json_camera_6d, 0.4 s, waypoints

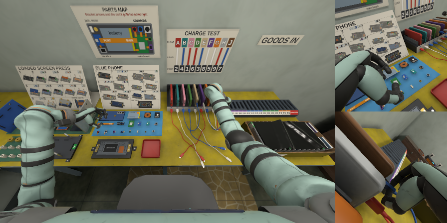R 367 -31 739, 16 58 79, 98 -16 -8, 0, tips 16 32 90, 16 44 92, 5 38 52. L -285 46 510, 57 57 59, -15 78 -61, 14, tips 14 -21 91, 14 -58 91, 6 -37 62. Base. Head 0 49. Camera 1443, 0 -62 -79
{"right": {"position": [0.367, -0.031, 0.739], "rotation": [-0.080, -0.795, 0.601, 0.983, -0.161, -0.082], "gripper": 0.000, "thumb": [0.016, 0.032, 0.090], "index": [0.016, 0.044, 0.092], "middle": [0.005, 0.038, 0.052]}, "left": {"position": [-0.285, 0.046, 0.510], "rotation": [0.810, -0.259, -0.526, -0.145, 0.780, -0.609], "gripper": 0.014, "thumb": [0.014, -0.021, 0.091], "index": [0.014, -0.058, 0.091], "middle": [0.006, -0.037, 0.062]}, "base": [0.000, 0.000, 0.000], "head": [-0.003, 0.850]}

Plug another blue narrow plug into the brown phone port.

{"right": {"position": [0.367, -0.033, 0.740], "rotation": [-0.080, -0.795, 0.601, 0.983, -0.161, -0.083], "gripper": 0.000, "thumb": [0.021, 0.055, 0.074], "index": [0.023, 0.021, 0.070], "middle": [0.005, 0.038, 0.052]}, "left": {"position": [-0.285, 0.046, 0.510], "rotation": [0.810, -0.259, -0.526, -0.145, 0.780, -0.609], "gripper": 0.015, "thumb": [0.014, -0.021, 0.091], "index": [0.014, -0.058, 0.091], "middle": [0.006, -0.037, 0.062]}, "base": [0.000, 0.000, 0.000], "head": [-0.002, 0.850]}
